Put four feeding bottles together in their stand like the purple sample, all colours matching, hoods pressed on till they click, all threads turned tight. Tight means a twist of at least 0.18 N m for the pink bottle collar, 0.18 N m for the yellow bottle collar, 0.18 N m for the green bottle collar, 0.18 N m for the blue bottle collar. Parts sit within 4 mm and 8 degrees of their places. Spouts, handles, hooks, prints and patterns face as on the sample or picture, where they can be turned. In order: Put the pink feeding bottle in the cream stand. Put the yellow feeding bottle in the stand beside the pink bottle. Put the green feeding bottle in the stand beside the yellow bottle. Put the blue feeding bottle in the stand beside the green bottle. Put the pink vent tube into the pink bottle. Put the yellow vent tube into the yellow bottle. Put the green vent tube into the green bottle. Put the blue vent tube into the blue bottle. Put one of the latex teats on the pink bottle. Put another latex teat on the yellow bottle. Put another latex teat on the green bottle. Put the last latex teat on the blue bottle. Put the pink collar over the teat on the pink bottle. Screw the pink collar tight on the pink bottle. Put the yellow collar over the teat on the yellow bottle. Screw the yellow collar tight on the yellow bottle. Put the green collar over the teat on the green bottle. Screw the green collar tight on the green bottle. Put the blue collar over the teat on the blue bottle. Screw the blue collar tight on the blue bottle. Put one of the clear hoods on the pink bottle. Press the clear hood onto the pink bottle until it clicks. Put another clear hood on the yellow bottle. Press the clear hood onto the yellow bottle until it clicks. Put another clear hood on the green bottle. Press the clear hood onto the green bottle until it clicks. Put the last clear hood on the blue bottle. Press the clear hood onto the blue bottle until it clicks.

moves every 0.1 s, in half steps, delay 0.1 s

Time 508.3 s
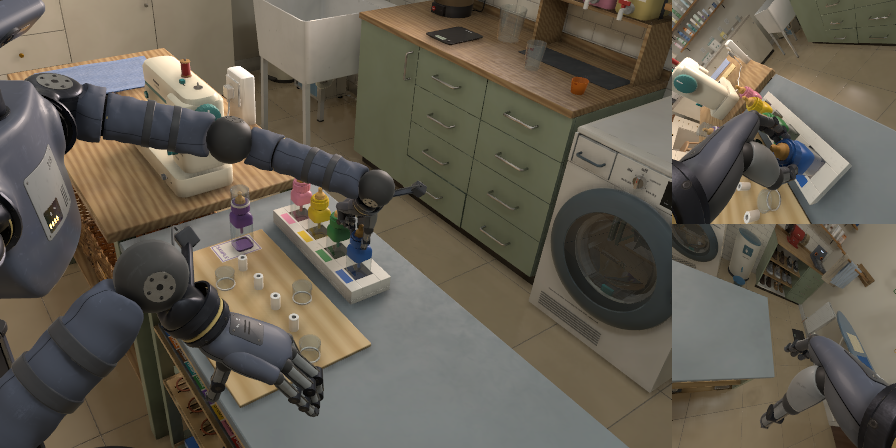C535 R482649377500600500600500506096t515488623i521606624m504606625r487607622l472604602e403641333 L521708540500600500528500404037t515478624i524426625m506426625r490460562l479461556e451647536

L499500503500534500500r500500497l500500498
L499502503500560500500e478502583
L499502503500582500500t503460484r500499497l500500498
L498502501500596500500
L498502501500602500500e456490600
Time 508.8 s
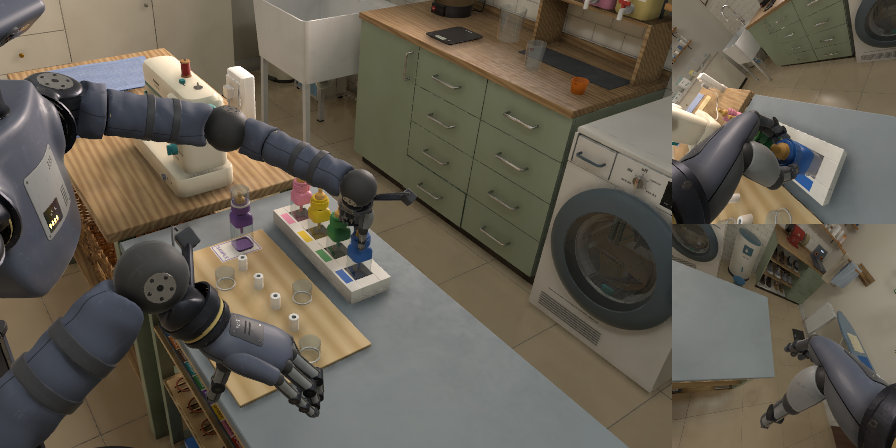C535 R482649377500600500600500506096t515488623i521606624m504606625r487607622l472604602e403641333 L521708540500600500486500401037t517478624i523426625m505427625r490460558l479460553e447648552

L498502501500604500500t502460484r499499499l500499499
L501502502498604501500
L501502502498602501500e449484572
L500502500499600498500t501460484i498523494m501520493r500498499l500499499
L500502500499594498500e466482542
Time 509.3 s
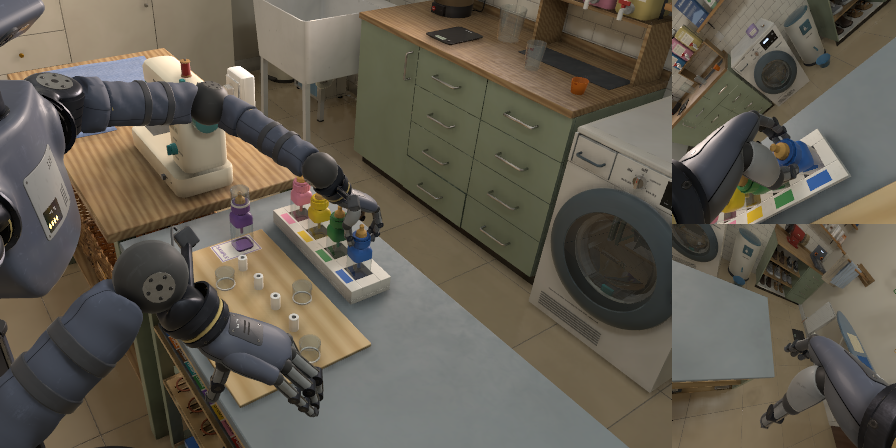C535 R482649377500600500600500506096t515488623i521606624m504606625r487607622l472604602e403641333 L521709540499600500410499457037t517478624i523426625m505427625r490459557l478459552e434644575

L500502500500582500500
L500502500498572501500
L500502500497566499500
L502502499499564498500
L502502499499558498500
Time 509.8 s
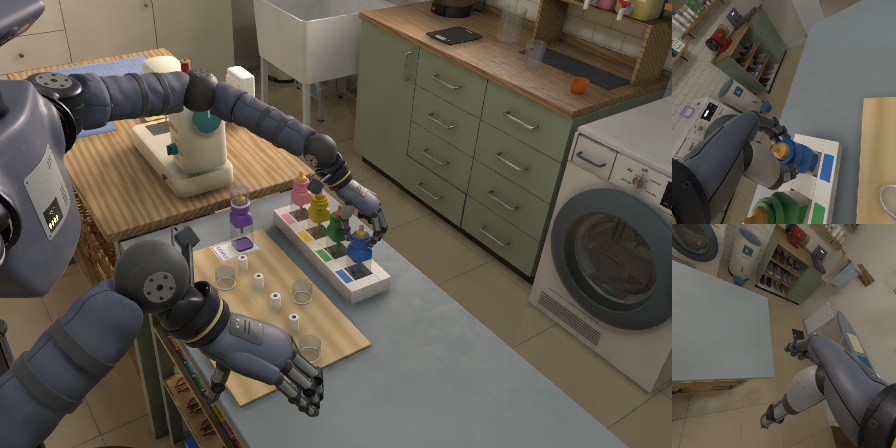C535 R482649377500600500600500506096t515488623i521606624m504606625r487607622l472604602e403641333 L521709540500600500405500531037t517478624i524426625m505427625r490457556l478458551e428642582

L502502499500536500500e507508490
Lt497460484
hold
hold
L499502498500514500500t495461484i498522494m501518493
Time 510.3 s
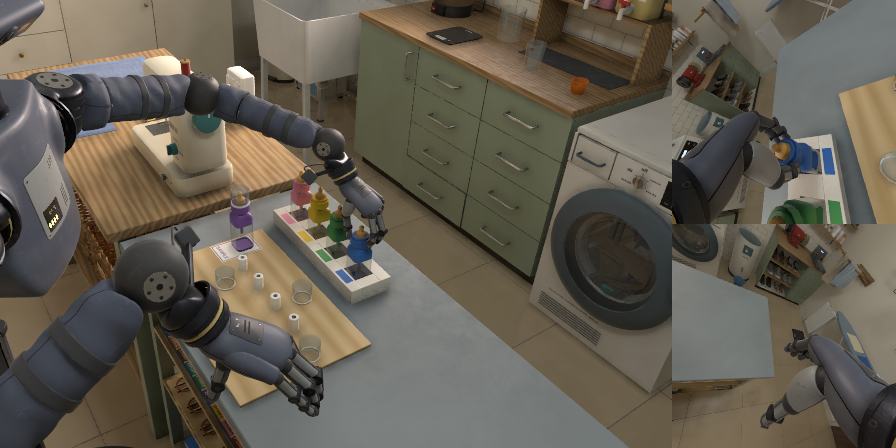C535 R482649377500600500600500506096t515488623i521606624m504606625r487607622l472604602e403641333 L521709540500600500416500555036t520479624i524426625m505428625r490457556l478458551e429643581

L499502498498528501500
L499502498498532501500
L498502496500530500500t494461484
L498502496500518500500
L498502496500508500500
